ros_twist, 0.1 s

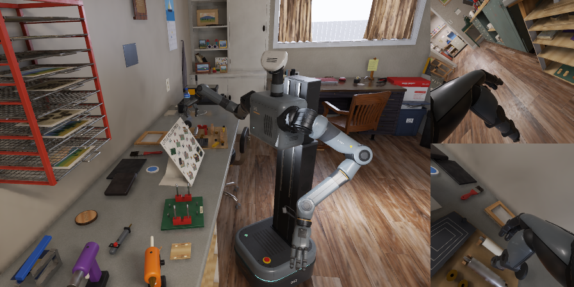R 235 -777 938, 1 1 -100, 92 -38 0, 49, tips 17 14 124, 26 79 125, 6 79 125, -15 79 121. L 239 435 634, 0 0 -100, -71 -70 0, 96, tips 17 13 122, 29 -106 123, 6 -107 125, -18 -107 121. Base. Camera 902 1078 1568, -38 -83 -41, -90 43 -4

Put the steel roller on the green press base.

right_twist: {linear: {x: -0.109, y: -0.096, z: -0.216}, angular: {x: -0.04, y: 0.01, z: -0.14}}
right_gripper: {position: 0.049}
right_thumb: {thumb_x: 0.000, thumb_y: 0.000, thumb_z: 0.000}
right_index: {index_x: 0.000, index_y: 0.000, index_z: 0.000}
right_middle: {middle_x: 0.000, middle_y: 0.000, middle_z: 0.000}
right_ring: {ring_x: 0.000, ring_y: 0.000, ring_z: 0.000}
left_twist: {linear: {x: 0.000, y: 0.000, z: 0.000}, angular: {x: 0.00, y: 0.00, z: 0.00}}
left_gripper: {position: 0.096}
left_thumb: {thumb_x: 0.000, thumb_y: 0.000, thumb_z: 0.000}
left_index: {index_x: 0.000, index_y: 0.000, index_z: 0.000}
left_middle: {middle_x: 0.000, middle_y: 0.000, middle_z: 0.000}
left_ring: {ring_x: 0.000, ring_y: 0.000, ring_z: 0.000}
cmd_vel: {linear: {x: 0.000, y: 0.000}, angular: {z: 0.00}}
